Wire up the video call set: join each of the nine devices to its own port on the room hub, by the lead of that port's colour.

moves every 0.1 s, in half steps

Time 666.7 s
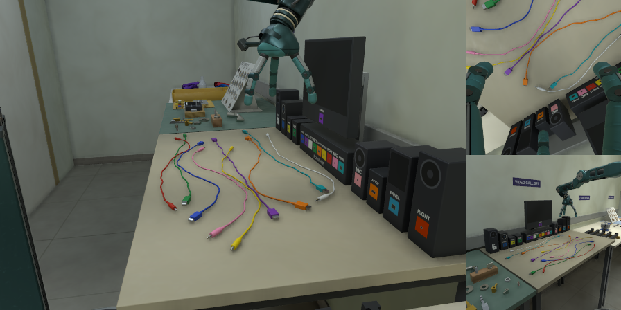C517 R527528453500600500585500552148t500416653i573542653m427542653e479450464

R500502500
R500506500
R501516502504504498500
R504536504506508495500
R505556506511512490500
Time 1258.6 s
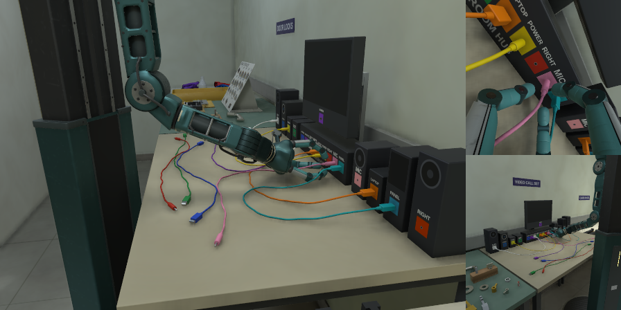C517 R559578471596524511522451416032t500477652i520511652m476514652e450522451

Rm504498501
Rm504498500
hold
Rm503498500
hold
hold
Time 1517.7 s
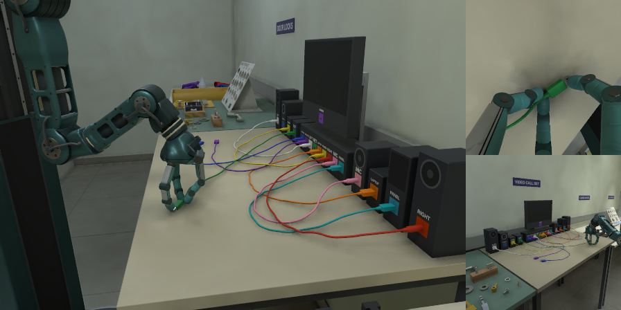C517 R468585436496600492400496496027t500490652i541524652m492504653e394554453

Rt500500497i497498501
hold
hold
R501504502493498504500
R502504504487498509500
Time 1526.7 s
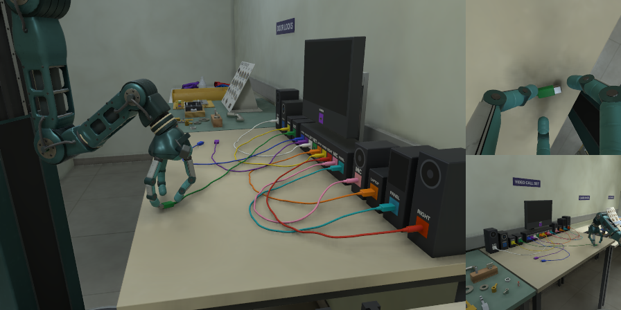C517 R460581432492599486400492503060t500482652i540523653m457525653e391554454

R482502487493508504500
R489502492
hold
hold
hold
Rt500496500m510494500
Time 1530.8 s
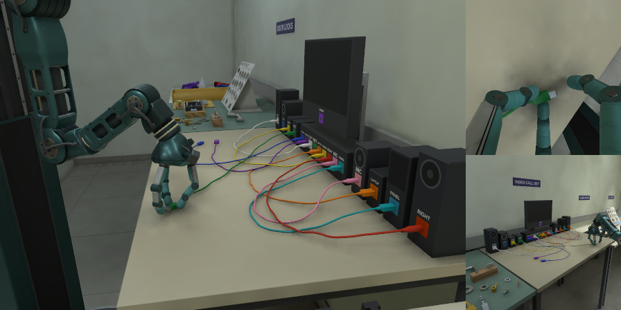C517 R464584428493598482401491488037t500484652i540523653m484509654e393554454

R514502493500484500500
R512502494500484500500t500501500
R512502494500484500500
R513502495500486500500t500502500
R513502495500486500500
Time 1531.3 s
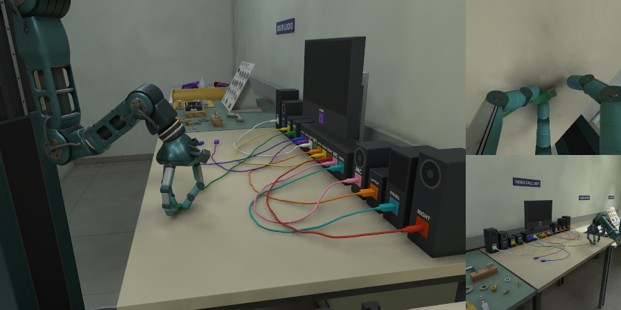C517 R467584427495598482404490475037t500484653i540523653m484509654e396554453

R514502493500484500500
R514502493500484500500
R513502495500484500500
R513502495500484500500
R514502493500484500500
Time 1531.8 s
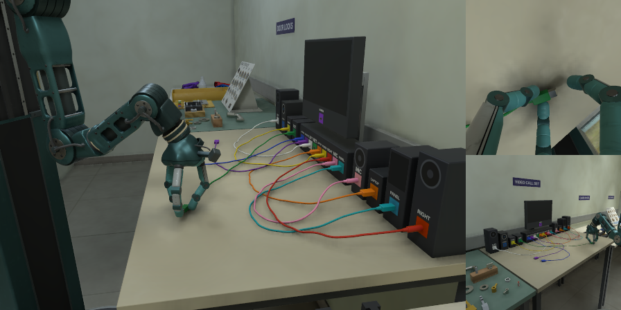C517 R471584425498598481409490460037t500484653i540523653m484509654e400554451

R512502494500486500500
R512502494500486500500
R513502495500484500500
R515502495500484500500
R513504495500484500500
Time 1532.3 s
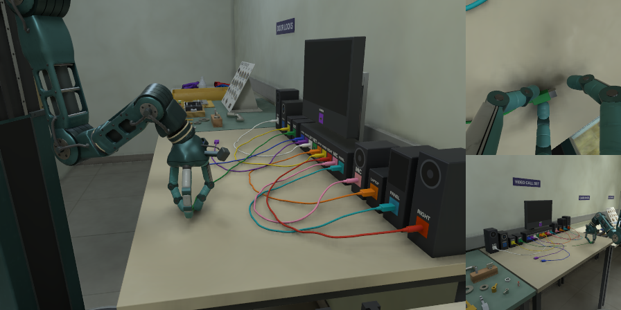C517 R475584424500598481415490448037t500484653i540523653m484509654e404553449

R512504494500484500500
R511504495500486500500t500499500
R509504495500490500500t500499499
hold
Rt500500498
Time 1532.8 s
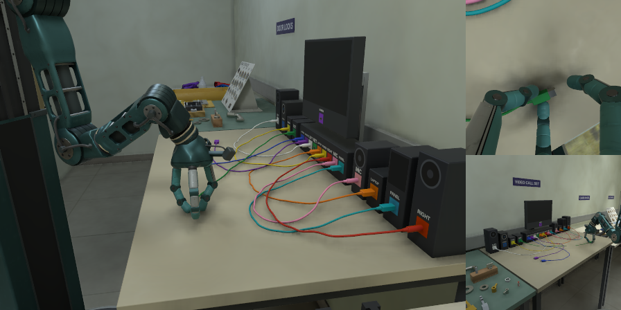C517 R477584423502598481420490440037t500483652i540523653m484509654e406553448

Rt500501499
Rt500502500
Rt500503501
Rt500498499m497502500
Rt500496498m495503500
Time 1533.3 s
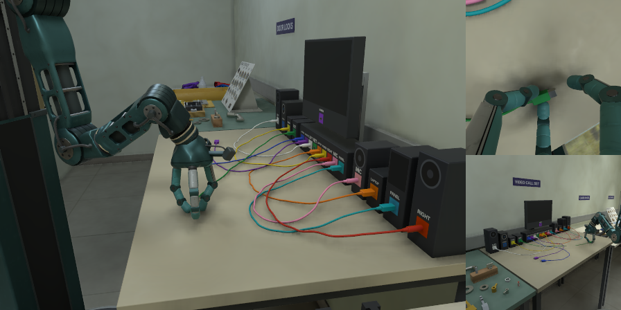C517 R477584423502598481420490440038t500483652i540523653m484510653e406553448

hold
Rm496502501
Rt500500501
Rt500501501m499500502
Rm502499501
Rm504498501
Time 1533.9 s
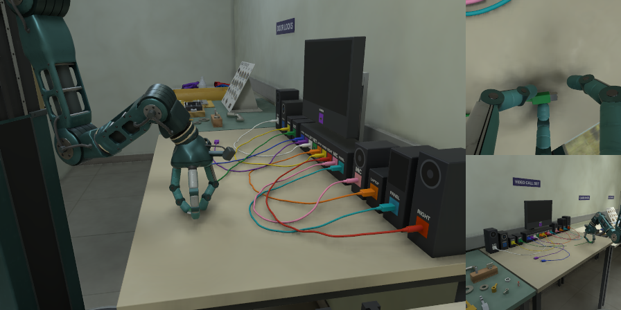C517 R477584423502598481420490440041t500481651i540523653m482510654e406553448

R502504499
Rm503498500
Rm501500499
Rm499501499
Rt500501500m496502499
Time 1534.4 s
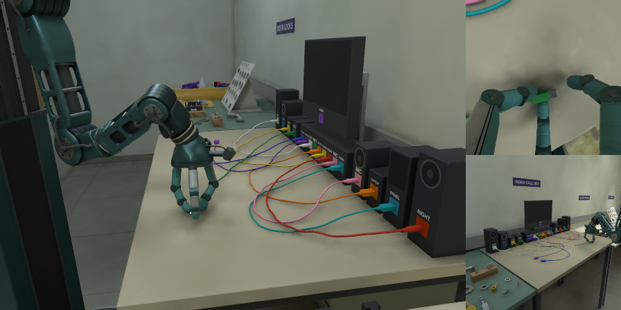C517 R477584423502598481420490440038t500481651i540523653m485509654e407553448

hold
Rm495503500
R500498500m497502501
R500488500m498501502
R501484502502502499500t500499500m501499501
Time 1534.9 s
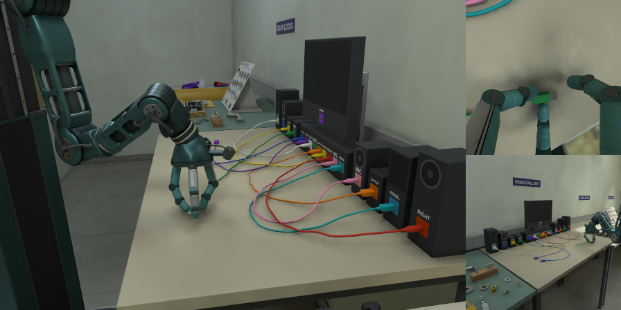C517 R477583423502598481420490440042t500482651i540523653m480512654e407553448

R501490506504504500500t500499501m502499500
R500500509507506501500t500499501m502499499
R498502510507508501500m501500499
R497502508504508500500m500500499
R498502510504506500500
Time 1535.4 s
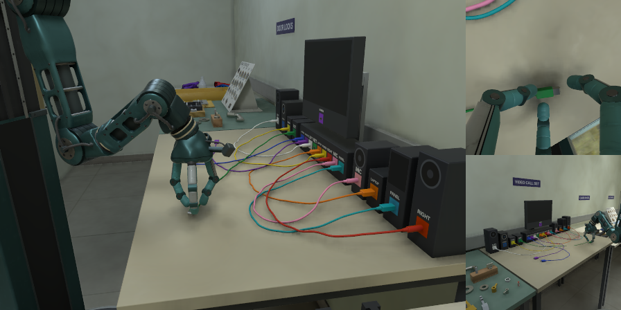C517 R477582424501599485417493444041t500481652i540523653m482511653e407553448

R500504509506506499500
R500504509506508499500
R499502507507508501500
R500502509505508502500
R500502509504508500500
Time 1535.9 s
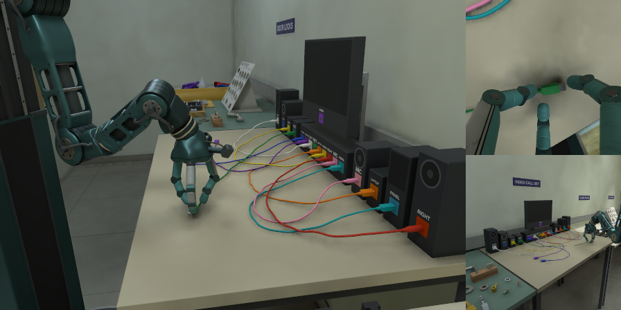C517 R476582427500600491414495450041t500481652i540523653m481511653e407553448

R498504510506508499500
R497502508506506499500
R499502507504506500500
R501502506504506500500
hold
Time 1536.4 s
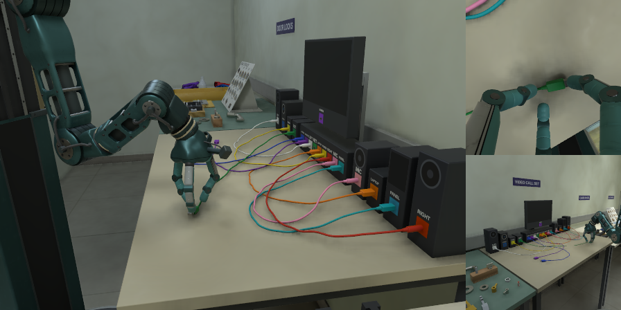C517 R476582429500600495411498455041t500481652i540523653m481511653e406553448

hold
hold
R502504499498514501500
R504506498495530503500
R506506499495538503500
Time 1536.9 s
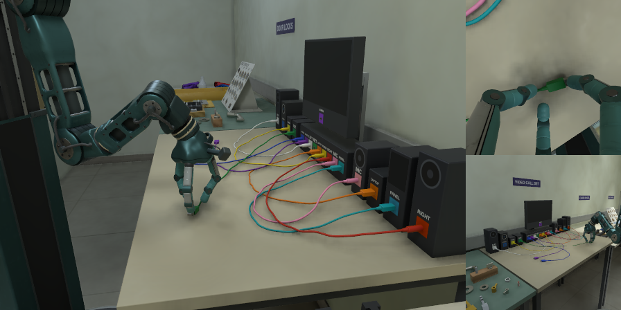C517 R476582429498600494406497465041t500481652i540523653m481511653e406553449

R506508499494534501500
R504510500496522500500
R500510500
R500510500
R500510500
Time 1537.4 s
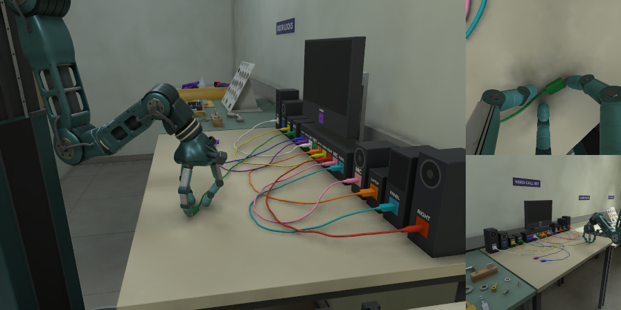C517 R477584429497600492402495481041t500481652i540523653m481511653e405553450

R500510500
R500508500i499499500
hold
Ri498499500
Rm499500500
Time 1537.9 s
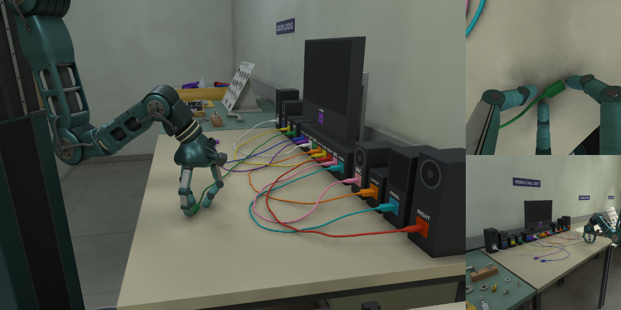C517 R477585429497600492402496481041t500481652i540523652m482511652e405553450

Rt500499500
hold
Rt500498501m499501500
Ri501500499
Rt500497502
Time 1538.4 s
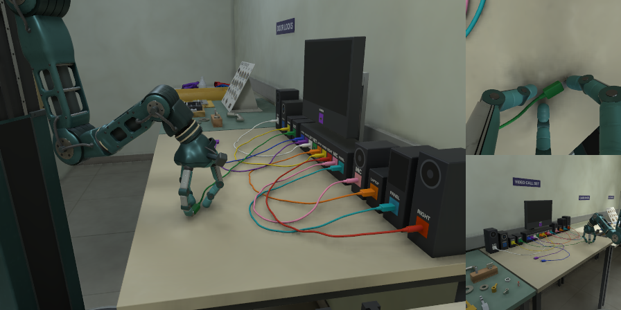C517 R477585429497600492402496481041t500481652i539523652m481511652e405553450

Rt500508501i502501500m506497501
Ri502501501
Ri501500501
Rm506497500
Rt500501500i499499500m506497500
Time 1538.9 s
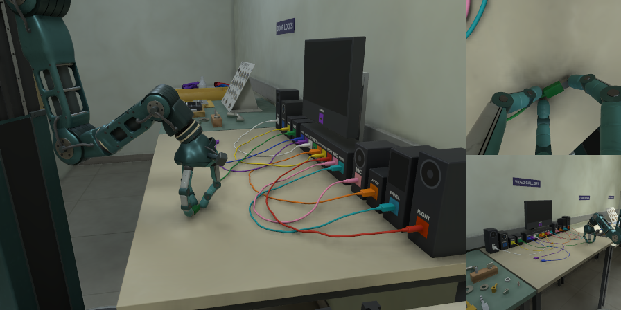C517 R478585429497600492402496481032t500489653i541524653m487507653e405553450

Rm506497500
Rt500502500m506497500
Rm506497499
Rt500503500m507496498
hold
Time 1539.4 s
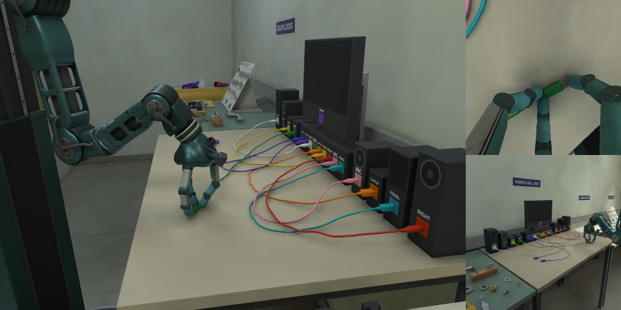C517 R477584429497600492402496481028t500489654i541524653m492504654e405553450

Rm500500499
Rm499501499
Rm497502499
Rt500493499i499499500m494503500
Ri498499500m494503500
Rt500493499i497498500m493504501
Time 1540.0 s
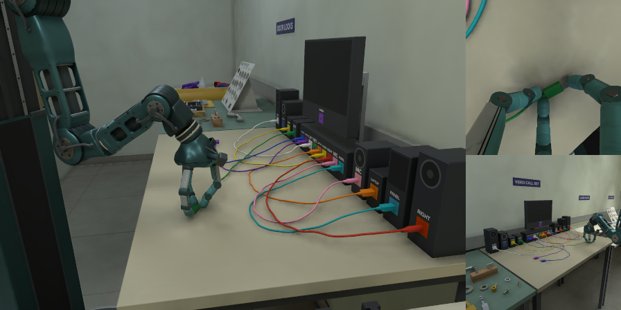C517 R477585429497600492402496481032t500487652i540523653m489507652e405553450

Rt500492499i498499500m491505503
Rt500490500i500500499m492505504
R501506502501500502500t500494502i501501500m496502503
Rt500500502m499501502
Rt500504501m502499501
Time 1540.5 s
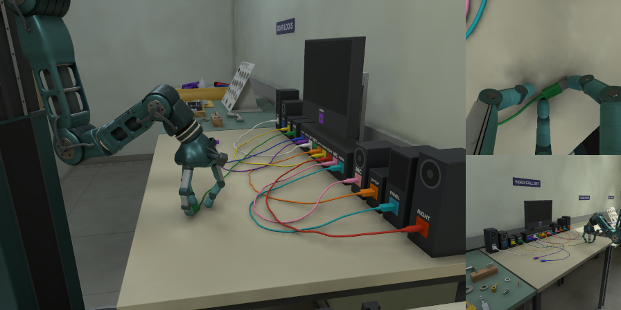C517 R478584429497600492402496481040t500477653i540523652m486508654e405553450

R498508501t500506501m503498501
Rt500507501m503498501
Rt500506501
Rt500503501m500500501
Rt500497501m497502501
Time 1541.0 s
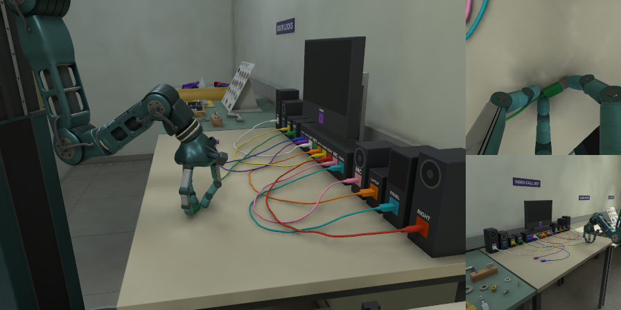C517 R478584429497600492402496481032t500486655i540523653m489506655e405553450

R497508499t500492500m494503500
R497504499
R500496500t500495500m498501500
R502490504t500496500m499500501
R504488507t500500499m501500500
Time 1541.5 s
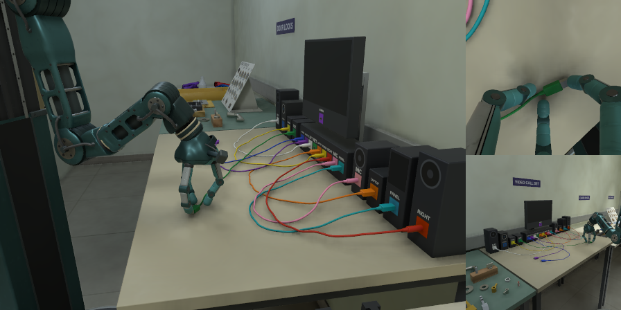C517 R478583430497600492402495481039t500479654i540523653m486508655e405553450

Rt500502499m500500499
Rt500503499m499500498
hold
hold
R503504501500506500500
R504504503498512501500t500501500
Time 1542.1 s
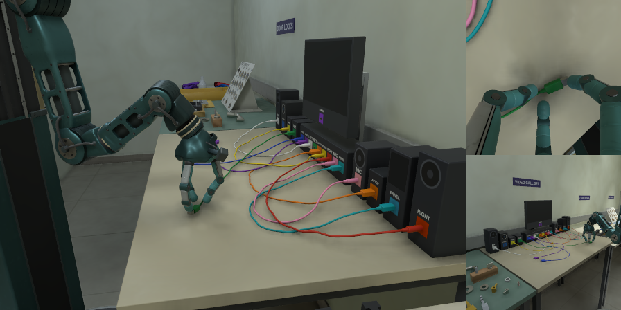C517 R478582430496600492402495482038t500481653i540523653m485508653e406553450

R504504503498516501500
R502506504500516500500
R501508502500510500500
R500510500
R500510500
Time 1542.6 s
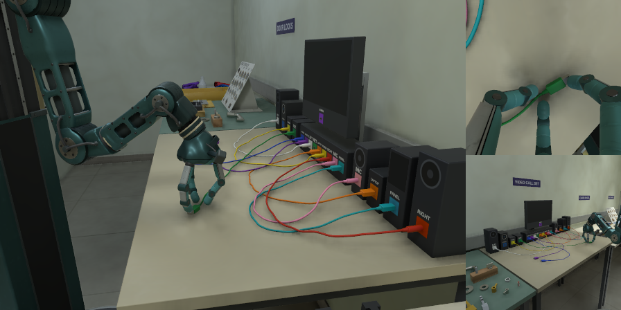C517 R478583431495600492400495493037t500482653i540523653m485509653e406553450

R500510500
R500510500
hold
R500506500i499499500
Rt500499500
hold
Ri498499500
Rt500508500i497499499m506497500
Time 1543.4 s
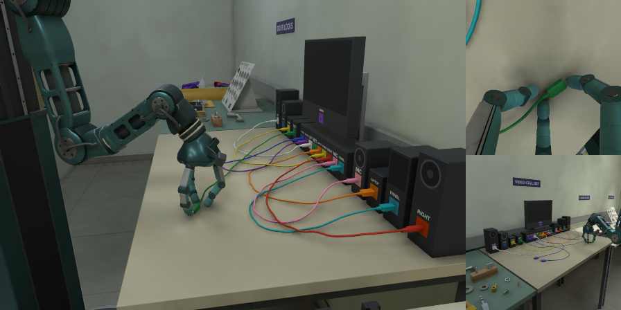C517 R478585430495600492400495493038t500482652i540523653m485509653e405553450

hold
Rm506497500
Rm506497500
Ri500500501m506497500
Rt500501500i501501501m506496499
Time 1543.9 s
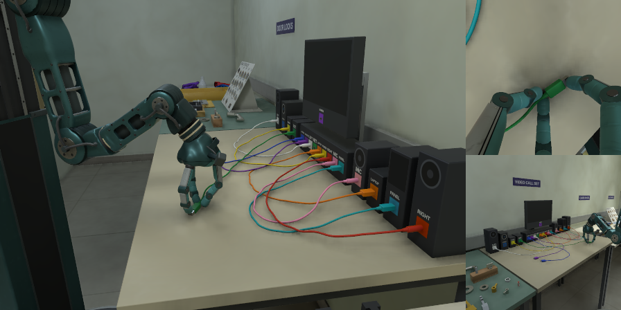C517 R478584431495600492400495493027t500489653i539523652m492505654e405553450

Rt500503500i502501502m507496498
hold
hold
Ri499499498m499501498
Rm496502500
Rm494503500
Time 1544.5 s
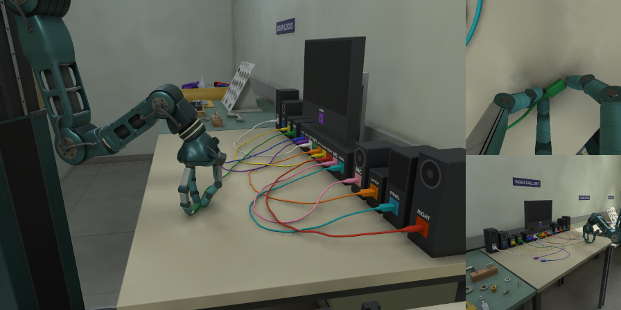C517 R478584431495600492400495493028t500490654i540523653m492505654e406553450

Ri499499499m497501499
Rm500500498
Rm504497498
R498506501496500502500i499499501m504497499
R498504501491498505500i499500502m503498500
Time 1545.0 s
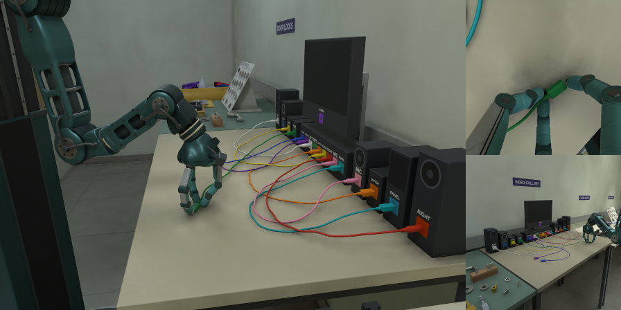C517 R479585431495600491400495493027t500491653i540523652m490506652e405553450

R499504503484498508500i498499502
R500504504477496512500i500500501
R503506505471496514500m503498500
R503506505470496515500i501501499m505497499
R500506504470496515500m507496498
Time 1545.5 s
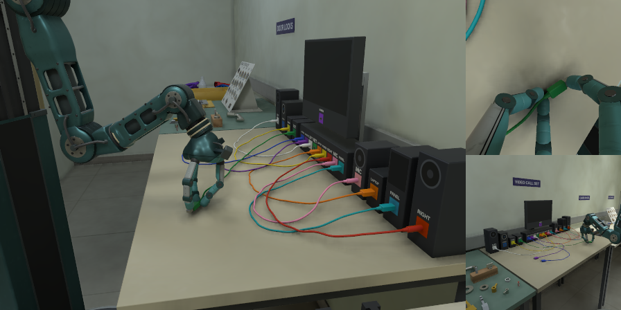C517 R479584431487595471402484492026t500492653i540523653m491505653e409553452

R500508504470496515500m508495497
R500508504469496514500m508495496
R500508504469494514500m508495495
R501508502469494514500m506496495
R501508502467496514500m505497496
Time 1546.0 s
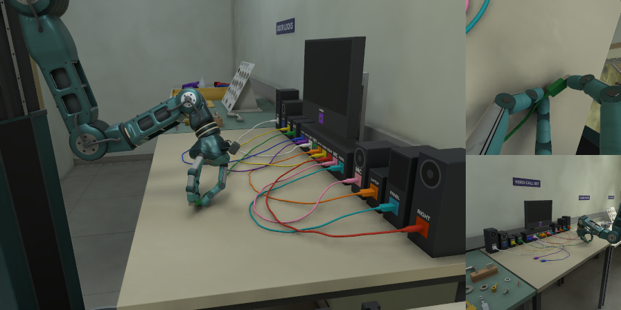C517 R479584432478581445405470494025t500492653i540523652m493504653e412552455

R500508504469496514500
R500508504469496514500
R500508504468496512500
R500508504468494512500
R502508504470494511500
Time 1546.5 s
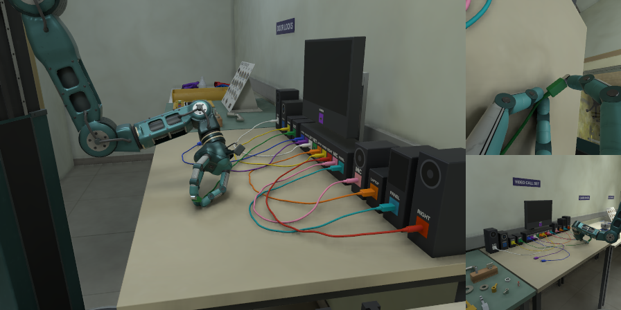C517 R479584432473559424409459501025t500491653i540523652m493504652e415551459

R501508502473496509500
R501506502479498506500
R501504502488498504500m499501501
Rm498501501
Rm497501502
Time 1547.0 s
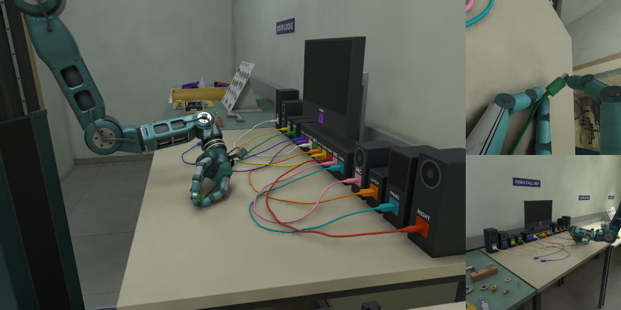C517 R479584433473545415411455505026t500491654i540523652m493504652e417551461

hold
hold
Rm499501500
hold
Rm499500499
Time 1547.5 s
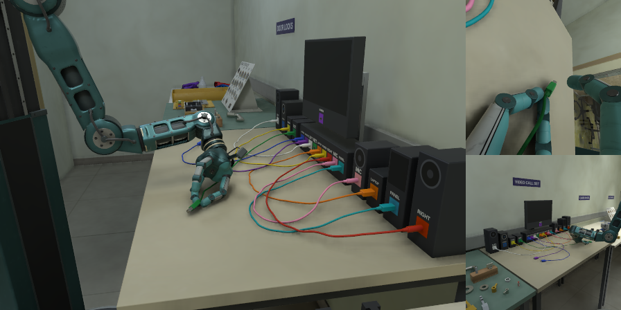C517 R479584433472545415411455505026t500491653i540523652m493504653e417551461

hold
hold
R500504500
Rm499501501
R504504498500504500500m498501502
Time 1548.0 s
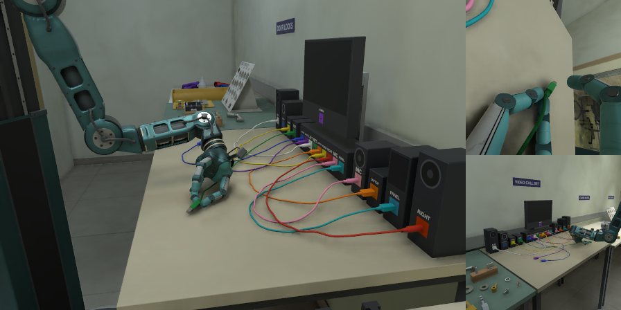C517 R479585433473545415411455505025t500491653i540523652m493504652e417551461

R507504496500506500500
R511504495500508500500m498501502
R511504495500506500500m499500502
R509504495500504500500m500500501
Rm501499499
